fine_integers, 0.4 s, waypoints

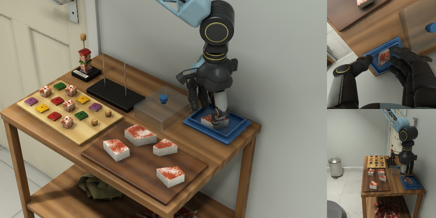R 835 128 84, 5 8 -100, 14 99 8, 45, tips 0 -35 176, 30 33 178, 0 33 178, -30 33 178. Camera 147 -836 967, 39 70 -60, 87 -49 1
83547,12772,8380,2247,30864,1267,4517,0,-3515,17576,3035,3293,17783,0,3332,17832,-3034,3347,17842

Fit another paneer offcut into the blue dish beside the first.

76746,8597,10304,10282,28632,422,4510,0,-3500,17567,3034,3249,17773,0,3267,17822,-3034,3334,17848
